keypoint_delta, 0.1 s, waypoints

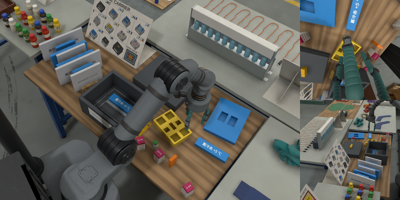R 211 1188 751, -1 100 0, 39 1 -92, 76. Base. Camera 1345, 1 81 59, 100 -2 0

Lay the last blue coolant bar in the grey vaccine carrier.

R567514463499500499502499500 B500500500
